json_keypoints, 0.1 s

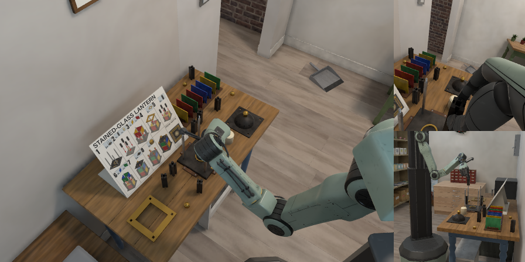R 489 337 284, 33 21 -92, 76 -63 13, 8, tips 20 37 148, 21 74 149, 8 54 76, -13 52 67. Base. Camera -252 419 1285, 61 -3 -79, -5 -100 1
{"arm": {"points": [449.8, 312.2, 394.9, 478.7, 346.3, 282.6, 500.2, 328.5, 286.3], "thumb": [20.4, 36.5, 148.2], "index": [21.1, 74.1, 149.5], "middle": [7.9, 53.6, 75.9], "ring": [-13.3, 52.2, 66.9]}, "base": [0.0, 0.0, 0.000]}

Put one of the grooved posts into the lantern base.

{"arm": {"points": [450.1, 312.4, 389.9, 481.7, 343.9, 278.0, 497.1, 331.1, 280.6], "thumb": [23.0, 51.4, 144.1], "index": [23.0, 61.9, 145.5], "middle": [7.9, 53.6, 75.8], "ring": [-13.3, 52.3, 67.0]}, "base": [0.1, 0.0, 0.000]}
